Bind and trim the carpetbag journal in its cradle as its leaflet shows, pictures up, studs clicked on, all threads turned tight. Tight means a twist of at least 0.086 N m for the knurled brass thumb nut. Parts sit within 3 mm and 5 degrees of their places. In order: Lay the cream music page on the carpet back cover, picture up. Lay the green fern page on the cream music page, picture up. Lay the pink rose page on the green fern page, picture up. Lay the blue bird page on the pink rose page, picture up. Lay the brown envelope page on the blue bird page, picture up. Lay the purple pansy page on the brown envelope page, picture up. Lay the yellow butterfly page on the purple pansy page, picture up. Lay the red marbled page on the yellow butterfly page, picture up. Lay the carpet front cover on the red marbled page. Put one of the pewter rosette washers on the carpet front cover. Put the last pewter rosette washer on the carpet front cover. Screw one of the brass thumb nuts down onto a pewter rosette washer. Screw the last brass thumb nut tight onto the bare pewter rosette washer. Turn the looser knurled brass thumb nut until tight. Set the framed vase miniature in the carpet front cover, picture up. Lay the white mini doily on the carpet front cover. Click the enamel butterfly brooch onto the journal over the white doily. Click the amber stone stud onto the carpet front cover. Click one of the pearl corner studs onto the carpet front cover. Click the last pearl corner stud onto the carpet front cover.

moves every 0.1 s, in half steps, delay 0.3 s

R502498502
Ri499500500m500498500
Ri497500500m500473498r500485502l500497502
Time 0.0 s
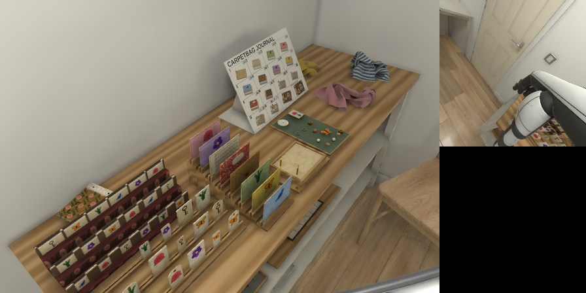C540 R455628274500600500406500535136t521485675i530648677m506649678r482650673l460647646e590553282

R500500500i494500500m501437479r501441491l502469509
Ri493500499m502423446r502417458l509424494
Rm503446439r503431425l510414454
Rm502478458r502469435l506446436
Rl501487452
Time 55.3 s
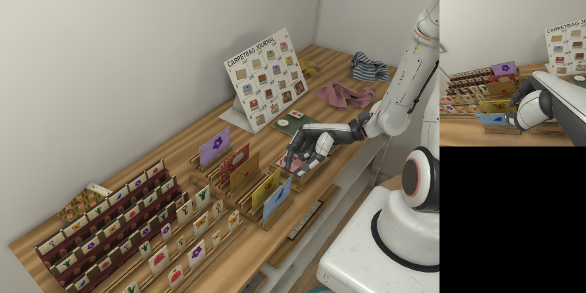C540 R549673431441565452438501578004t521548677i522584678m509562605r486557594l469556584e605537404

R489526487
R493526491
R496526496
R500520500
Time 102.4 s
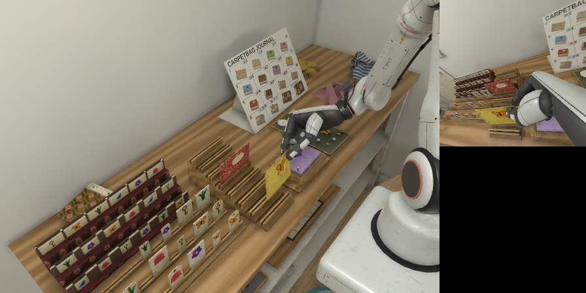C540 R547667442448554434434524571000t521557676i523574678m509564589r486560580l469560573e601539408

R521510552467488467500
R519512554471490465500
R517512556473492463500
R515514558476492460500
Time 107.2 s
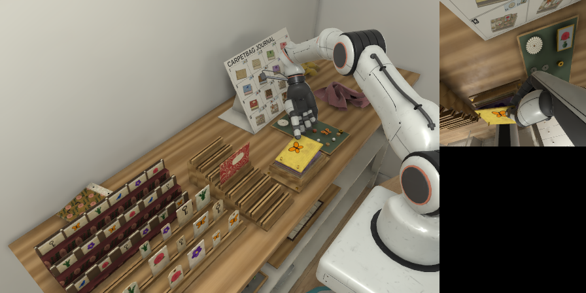C540 R563685483495529404529592526000t521557676i523574678m509564589r486560580l469560573e581590444

R500498498500500500500
hold
hold
Rt504526490i505473488r500501499
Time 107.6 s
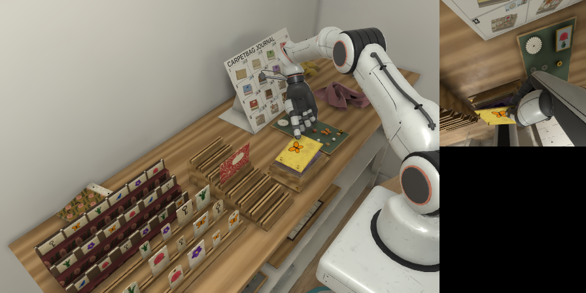C540 R563685483496530405530592527000t521557676i523574678m509564589r486560580l469560573e580589443

Rt501509497i501491497
Rt500499500i500501500r500499500
Rt500499500i500501500r500499500
Rt500499500i500501500
Rt501498500i500502500
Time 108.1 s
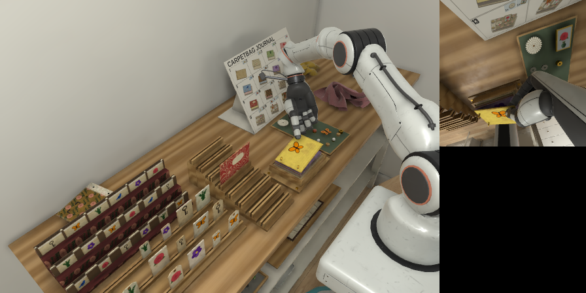C540 R563685483495529405530592527000t521556676i523575678m509564590r486561579l469560573e580589443

Rt500495499i499506499m500499502r500500502l500499502
Rt501493500i499509499m500501505r500499502l500500504
Rt500495500i499507500m500500507r500498508l500498505
Rt500499501i499503501m500496507r500498506l501497508
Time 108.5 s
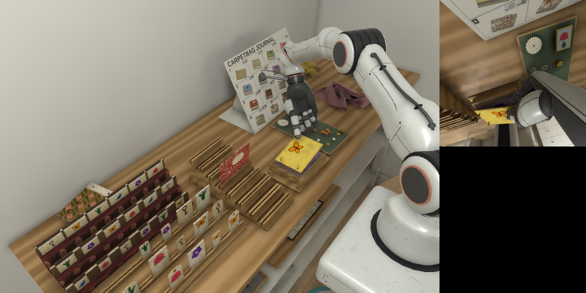C540 R563685483495529405530592527000t521553677i523577678m509564590r486560580l469560573e580589443

R500498496m500497507
R500496496t500501500m499501505r500500503l501498504
Rm499502505r500500503l501500502
R500496498m500500503l501500502
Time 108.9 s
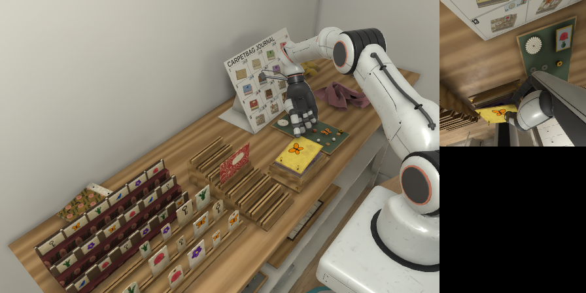C540 R563685483495530405530592527003t521548677i522584678m509561598r486557587l469556580e580589443

R502496500m500500502r500500503
R503494506m500499502r500500503
R505496511l500500501
R508496517r499500502
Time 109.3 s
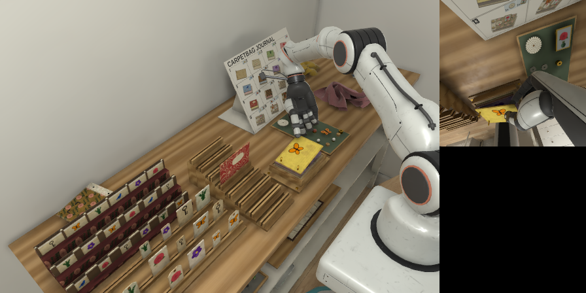C540 R563684483495530405530592527003t521549677i522584679m509562604r486557590l470556584e580589443

R510496521
R508490521500500502500
R506482517499500506500
R497472510501498514500
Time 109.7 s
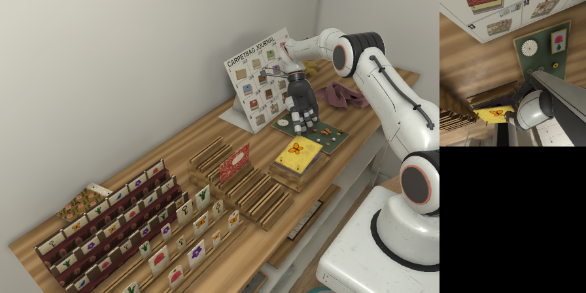C540 R564684487495530405530592527003t521549676i522584679m509562605r486557593l470556585e581592444

R486468499502496524500
R473466485503496536500
R464464474501496548500
R459464468505496557500
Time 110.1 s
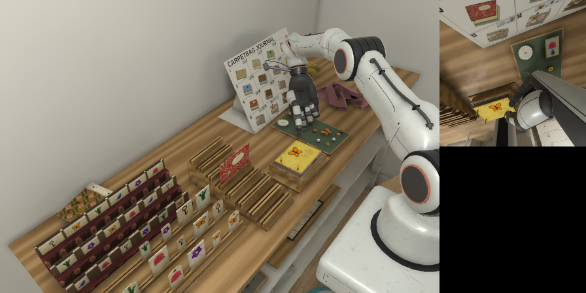C540 R564680490494530405522594528003t521549676i522584679m509562606r486557594l470556585e583595445

R455468466510498559500
R451468463515502558500
R450468459517504558500
R450468457519508558500
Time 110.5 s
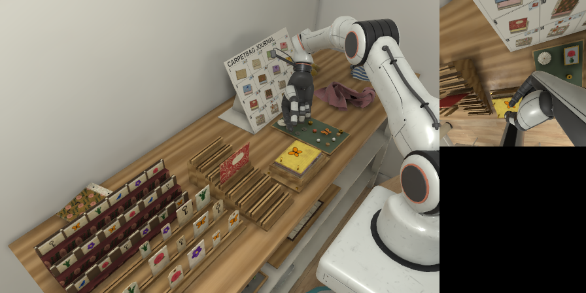C540 R556673485488528405485594530003t521549676i522584679m509562606r486557594l470556585e586583443

R450470457519510556500
R450470455523514552500
R448472453525516551500
R448474451526518547500
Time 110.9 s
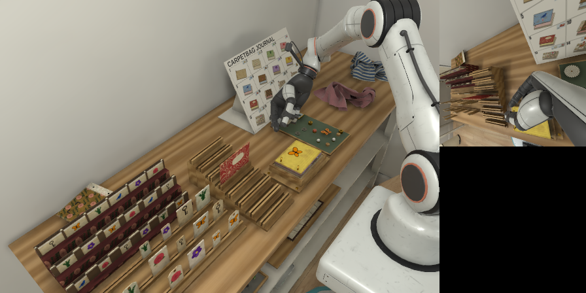C540 R544666477473531409448575541003t521549676i522584679m509562606r486557594l470556585e590569436

R448478451524520542500
R451482449524524539500
R451490447525524535500
R457498448522522526500
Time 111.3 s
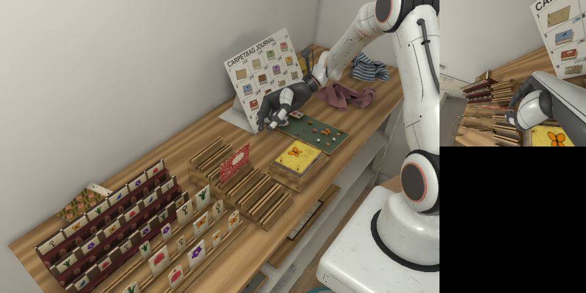C540 R531661468453534419430542558003t521549676i522584679m509562606r486557594l470556585e593558429

R464506452518520520500
R477508466513514513500
R488506477507508509500
R495502487502504504500
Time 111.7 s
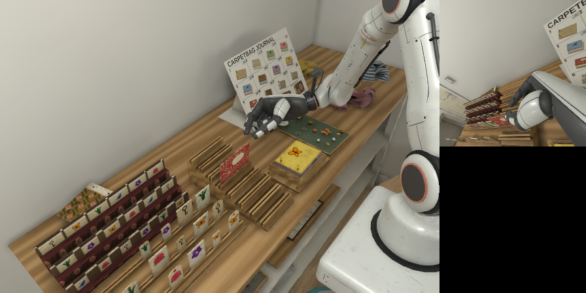C540 R520660458433534434434514574003t521549676i522584679m509562606r486557594l470556585e592551422

hold
hold
R500506498
R498514498
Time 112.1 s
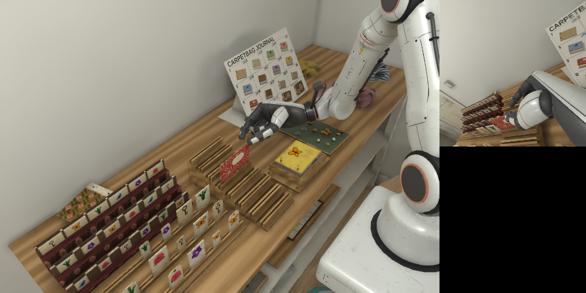C540 R517661455428534440438507578003t521549677i522584679m509562606r486557594l470556585e591550421

R498520498
R498524500
R500524500
R500522498
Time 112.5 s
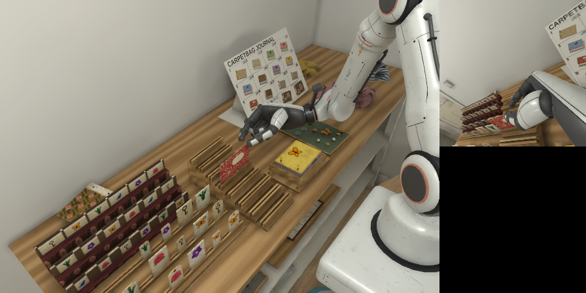C540 R516663455428534440438507578003t521549676i522584679m509562606r486557594l470556585e591551422

R500516496
R500510498
hold
hold
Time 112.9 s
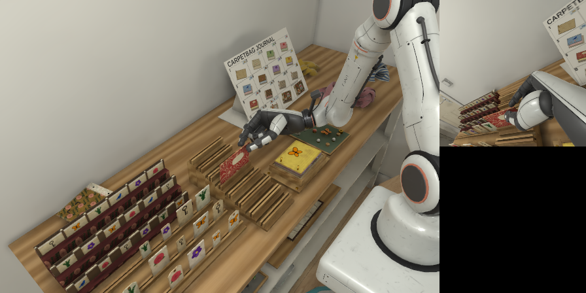C540 R516668455428534439438507578003t521549676i522584679m509562606r486557594l470556585e590555426

R502498498
hold
hold
hold
Rt500505500i501493500
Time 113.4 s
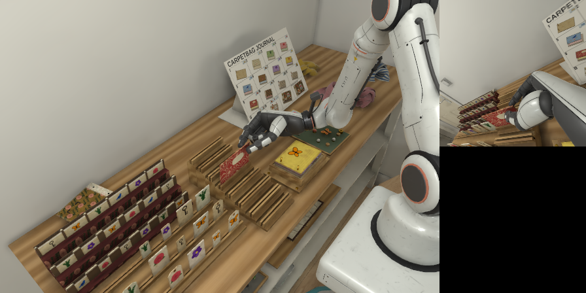C540 R516669455428534440438507578003t521549676i522584679m509562606r486557594l470556585e590556427

hold
Ri501493499
Rt500504500i501494499
R500494498t500504500
R500486498t500500499i500499500
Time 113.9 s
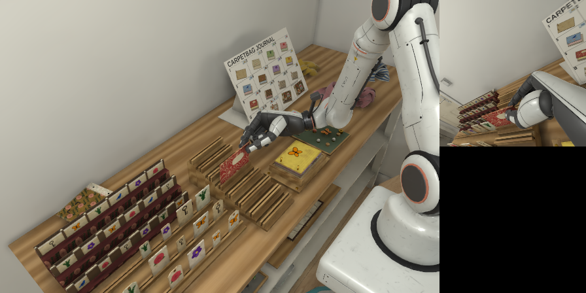C540 R516669455428534440438507578000t521553677i523578679m509562606r486557594l470556585e590556427

R500474498t501512495i502487495m500500498r500500498l501500498
R500464498t503525490i505475489m500499495r500500496l501500496
R502464498t504534485i506467483r500500496
R502472498m500500495r500500496l501501496
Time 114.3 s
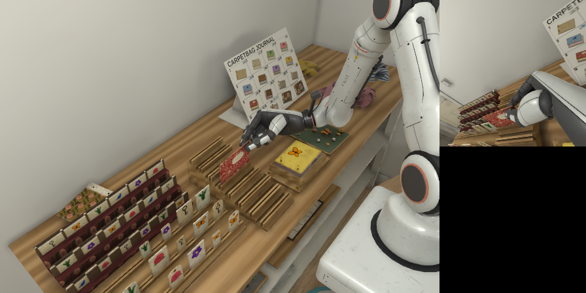C540 R516667455428534440438507578000t521554676i523576678m509562605r486557594l470556585e590555426

R500482498m500500495r500500496l501501496
R500490498i506468484r500501496
Rm500500496r500501496l500501497
Rm500500496r500501496l500501497
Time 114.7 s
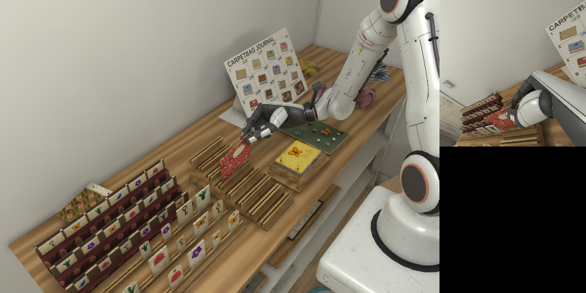C540 R516661455428534440438507578000t522557675i525574678m509561599r486557589l470557580e591550421

hold
R502496500m500501496r500501496l500501497
R504490500498500500500
R512486505492498497500
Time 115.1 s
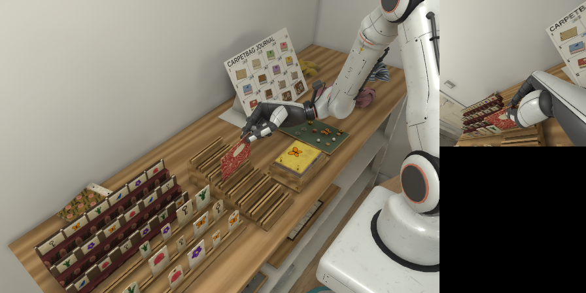C540 R516660455428534440438507578000t521557675i524574678m509561594r486558584l469558576e591550421

R521486514485496492500m500502498r499502499l500501498
R530490523477494486500
R541498530472494479500
R549508533466492475500t505532486r500502499
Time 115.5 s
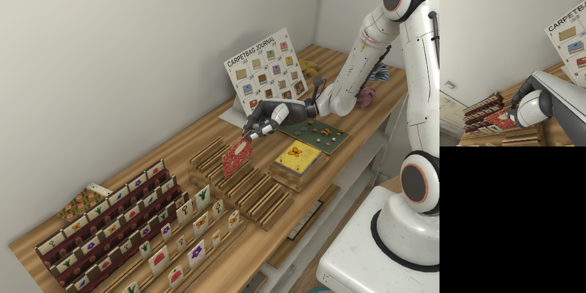C540 R518658456429532438437511577000t521557675i524574678m509562591r486558580l469559573e591549420

R553516535465492468500
R555522537465494465500
R557524538466494461500
R561526538464494456500
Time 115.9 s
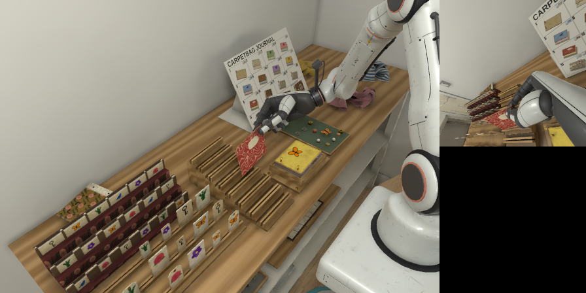C540 R528659462437527427438539568000t521557675i524574678m509564589r486561579l469560572e594550422

R561528538464496452500
R559532536467500449500
R559532536469502447500
R559534534469502445500
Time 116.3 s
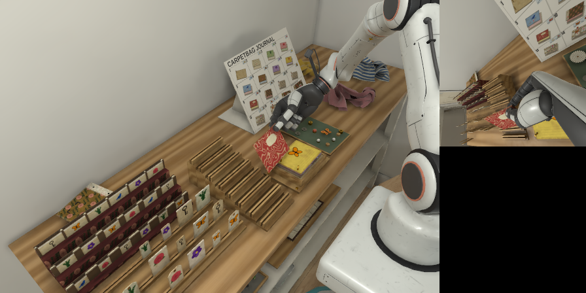C540 R541664470447523419454573551000t521557675i524574678m509564589r486561579l469560572e596557428

R555536531471504445500
R550536527475506447500
R540534522480506454500
R531528515485504464500
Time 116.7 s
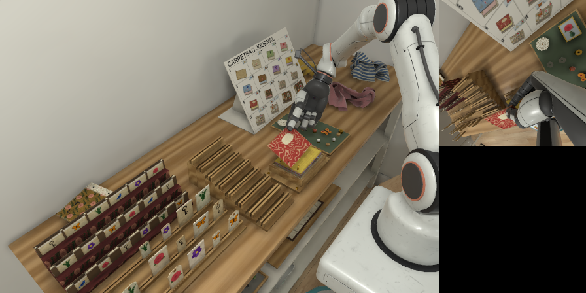C540 R555672478453522415490595530000t521557675i524574678m509564589r486561579l469560572e596566435

R519520508490502475500
R510512503495500485500
hold
hold
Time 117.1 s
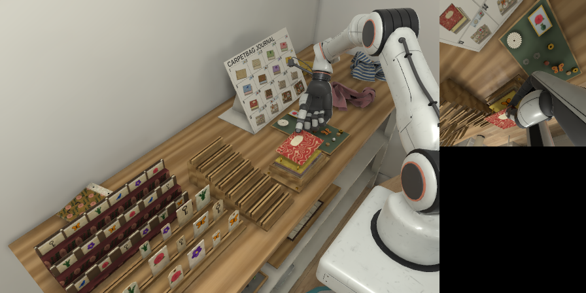C540 R564679483455525414522596516000t521557675i524574678m509564589r486561579l469560572e594577441

hold
hold
hold
hold
hold
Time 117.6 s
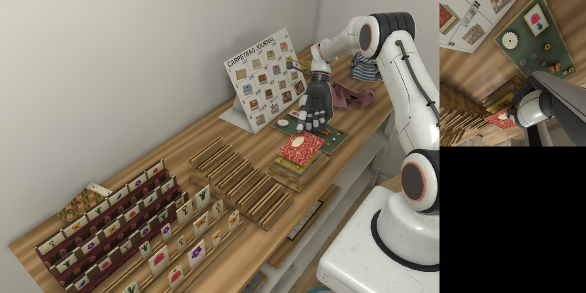C540 R565680484456525414526595515000t521557675i524574678m509564589r486561579l469560572e594579442

R500498496
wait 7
R498500498498500500500
R498506498
R498510498
R498512498500502498500
R498512498
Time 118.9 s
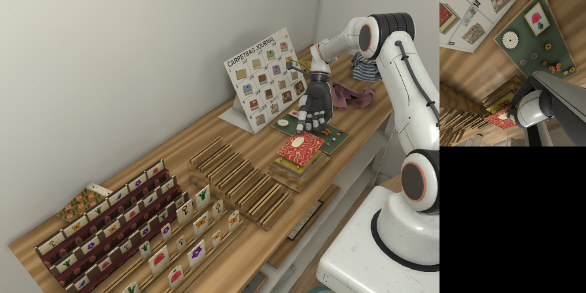C540 R564681483456525414526596514000t521557675i524574678m509564589r486561579l469560572e593580442

R498510496
R500510496
R500510498
R500506498t506532486
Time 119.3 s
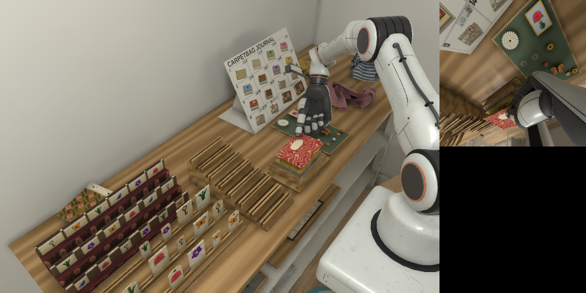C540 R564684483455525414527595513000t521557675i524574678m509564589r486561579l469560572e593582443

R500502498
hold
hold
hold
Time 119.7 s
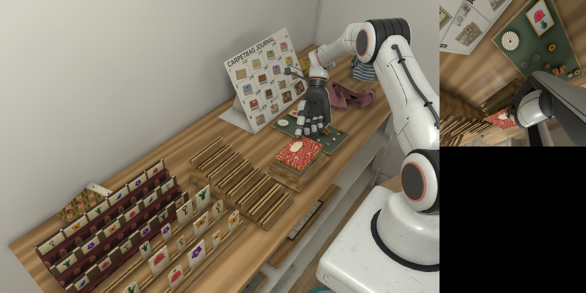C540 R564686483455525414527595513000t521556675i524574678m509564589r486561579l469560572e593583443

R500498496502500498500
R500496496
R498492496504500496500
R498490496509500493500
R498490496509500493500
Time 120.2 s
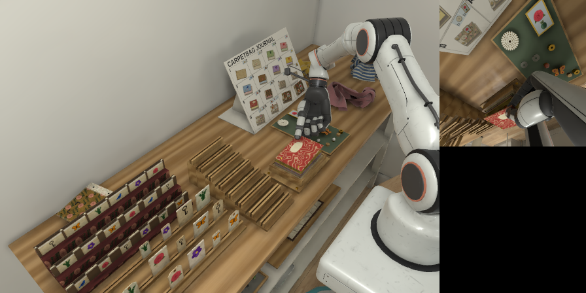C540 R564686483456526414528595514000t521556675i524574678m509564589r486561579l469560572e593583443

R498490496509500493500
R500492496507498495500
R500492498504498496500
R500498498
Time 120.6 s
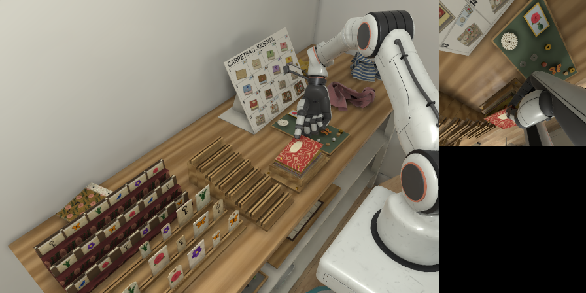C540 R564685483457532416532593519000t521556675i524574678m509564589r486561579l469560572e592578441

hold
hold
hold
Rt503517494i503483493
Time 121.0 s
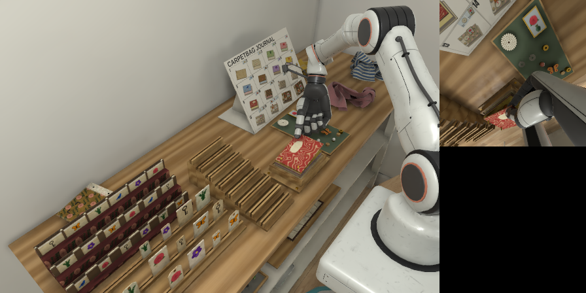C540 R564684483458535416534592521000t521556675i524574678m509564589r486561579l469560572e591575440

Rt500501500i500499500
R500496496t500499500i500501500
Rt500499500i500501500
Rt501499499i500501499
R500498498t501498499i500502499
Rt501494500i499508500m500498504r500498505l501498505
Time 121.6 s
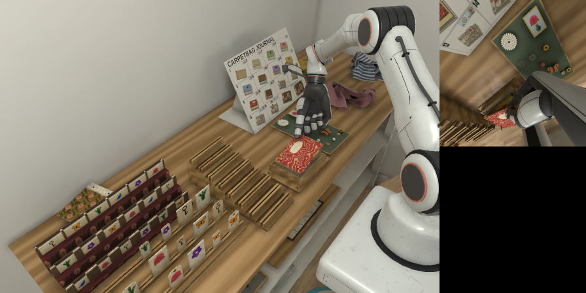C540 R564684483458535416534592521000t521554676i523576678m509564589r486561579l469560572e591575440

Rt500493501i499510500m500499505l500498504
Rt500497501i499506501m500498510r500497509l501497508
Rm500499506r500499506l500499505
Rm500500503r500500505l500500504
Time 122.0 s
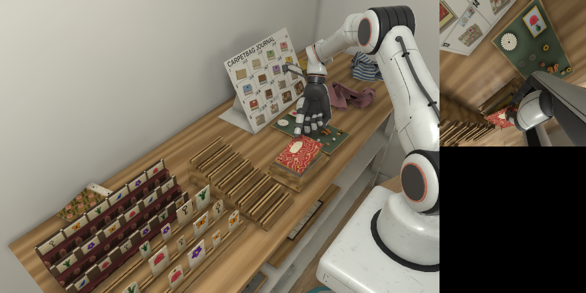C540 R564684483458535416534592521000t522550676i523580677m509563592r486560582l469558574e591575440

R500496498m500500503r500500503l501500502
Rr500500503l501500502
R500494498m500500503l501500502
R502494502m500500503r500499502l500500502
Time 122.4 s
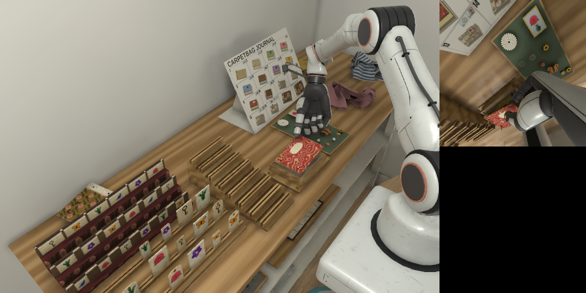C540 R564684483458535416534592521004t522548676i522585678m509562599r486559590l469557581e591575440

R503496506m500500503
R507496511m500500503r500499502l501499501
R508498517l501499501
R510494521
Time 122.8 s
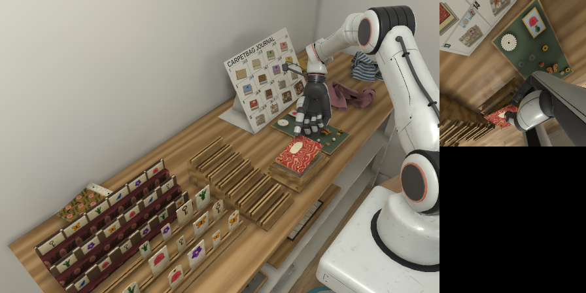C540 R564684484458535416534592521003t522548676i522584678m509562603r486558593l469557583e591575440

R508488521
R496478516502498500500
R479468506504492502500
R452456495508484505500
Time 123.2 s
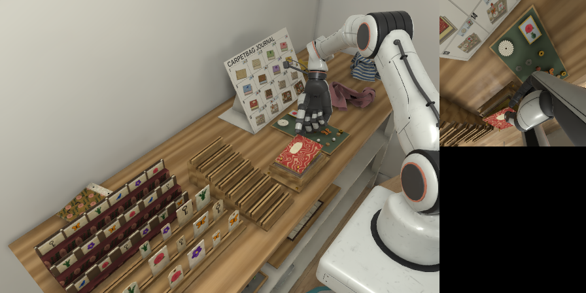C540 R566683488458535416534592521003t522548676i522584678m509562605r486557594l470555584e592579441

R425448483510476505500
R404440473514470505500
R391440467518468506500
R385440463519466508500
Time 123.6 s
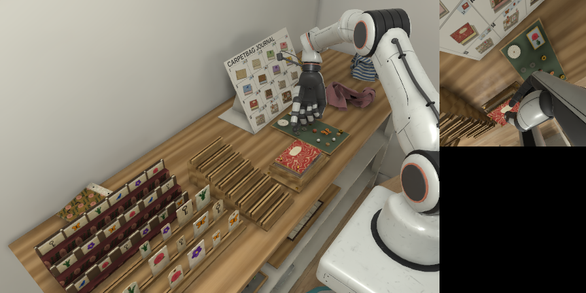C540 R559675489465538414530591528003t522549676i522584678m509562605r486557594l470555584e589577440

R383440459519466510500
R384438457521466510500
R384438457521466510500
R386438455521468512500
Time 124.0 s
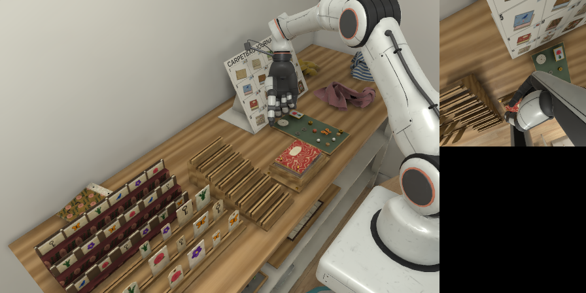C540 R536663482485548414516587546003t522549676i522584678m509562605r486557594l470555584e577566431

R388440453523468514500
R390438449525468514500
R389436447525468514500
R391438447525468514500
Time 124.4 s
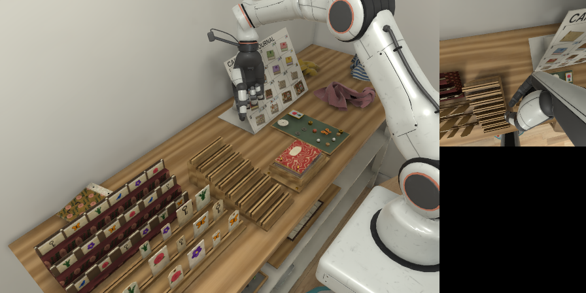C540 R511651474503561421496579561003t522549676i522584678m509562605r486557594l470555584e566557419

R391436447525468516500
R395436446524470518500
R397438446526470519500
R397438444526470519500
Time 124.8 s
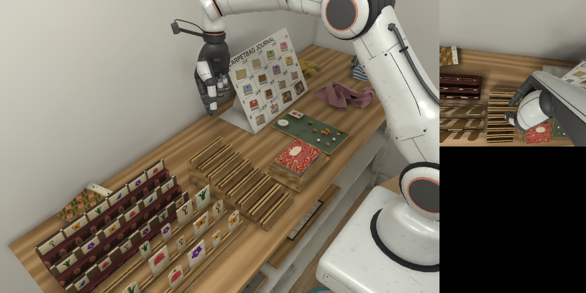C540 R487638463515576436471565570003t522549676i522584678m509562605r486557594l470555584e559550407

R397440444526470521500
R399438442526470521500
R399438440528470521500
R401438442528470523500
